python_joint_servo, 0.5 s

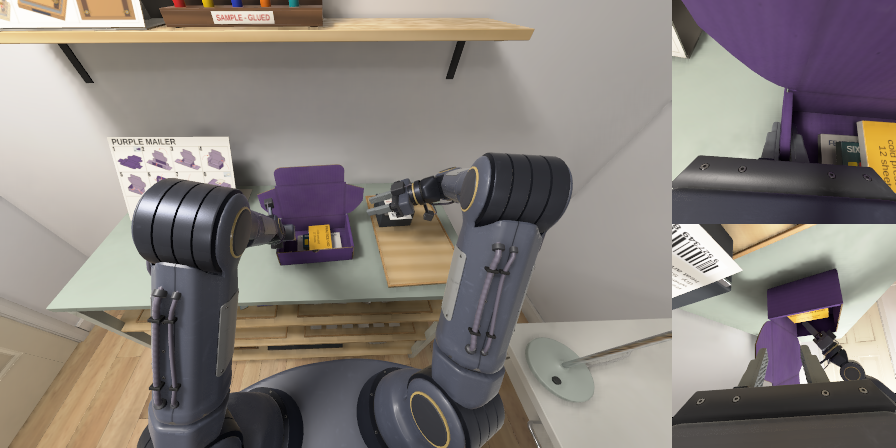R joints -15 34 -44 90 66 76 58, 546 -187 997, 30 79 -53, -94 35 -2, 44. L joints -45 47 -42 107 24 5 -10, 570 113 867, 59 -2 -81, -2 -100 0, 9. Torso joints 457. Base. Camera 51 -11 1470, 67 -8 -74, -12 -99 0
right.servo_j([-0.256, 0.587, -0.767, 1.572, 1.147, 1.326, 1.009])
right.gripper.move(0.044)
left.servo_j([-0.777, 0.813, -0.729, 1.860, 0.412, 0.082, -0.171])
left.gripper.move(0.009)
torso.move(0.457)
base.move(0.000, 0.000, 0.000)

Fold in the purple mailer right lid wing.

right.servo_j([-0.154, 0.826, -0.724, 1.214, 1.283, 1.364, 1.206])
left.servo_j([-0.772, 0.816, -0.721, 1.867, 0.413, 0.063, -0.172])
left.gripper.move(0.006)
